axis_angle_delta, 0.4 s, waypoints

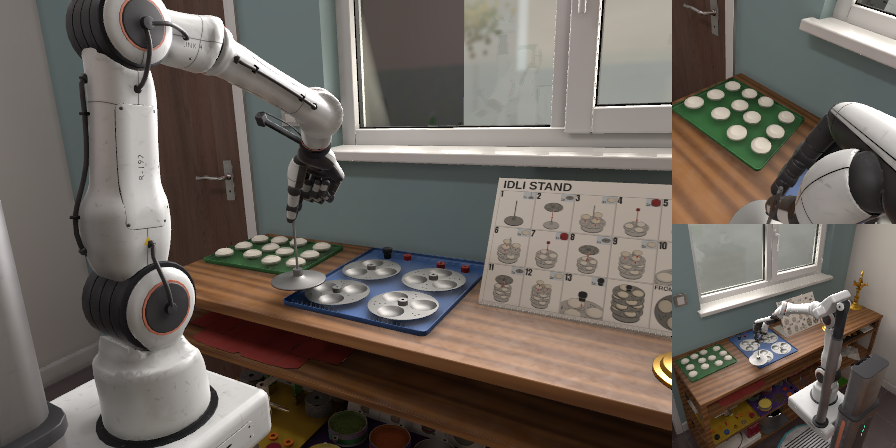R 576 130 1038, -12 36 -93, 95 30 -1, 0, tips 21 55 177, 24 76 178, 9 64 89, -15 61 79, -31 60 72. Base. Camera -337 -601 1312, 80 54 -25, 54 -84 -6

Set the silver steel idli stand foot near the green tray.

position: 0.1 9.1 -1.2; rotation: 0.07 -0.07 1.00 6.3; thumb: 0.4 1.9 -0.6; index: 0.3 -1.9 -0.8; middle: 0.0 0.0 0.0; ring: 0.0 0.0 0.0; little: 0.1 0.0 0.0
